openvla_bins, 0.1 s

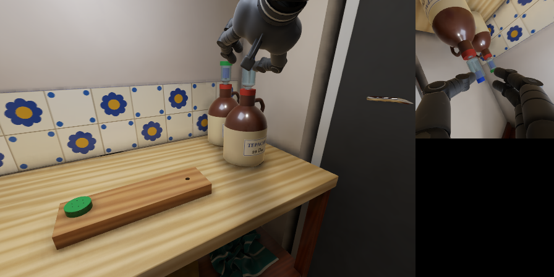R 91 -186 439, -4 -1 100, -86 -51 -4, 36, tips 0 -30 177, 15 28 179, -15 28 178. Base. Head 23 21. Camera 278, 0 -93 -36

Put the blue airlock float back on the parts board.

131 127 129 141 134 122 61 128 128 128 128 128 128 128 128 128 128 128 128 128 128
